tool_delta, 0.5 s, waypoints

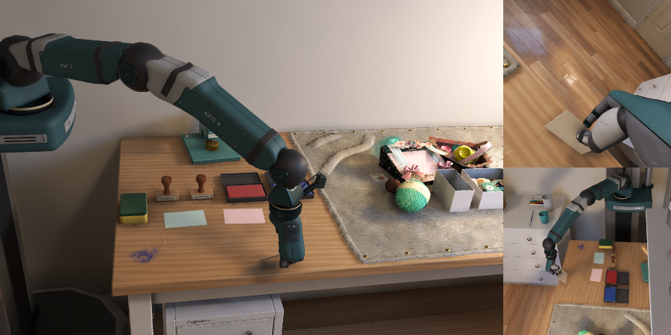R 109 736 939, -13 81 57, 22 59 -78, 0, tips 15 38 123, 17 49 124, 7 44 67. Camera 1543, 3 49 87, 100 -5 0

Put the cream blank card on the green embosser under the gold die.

R503460476500499498501t501506498i501495497m500501497
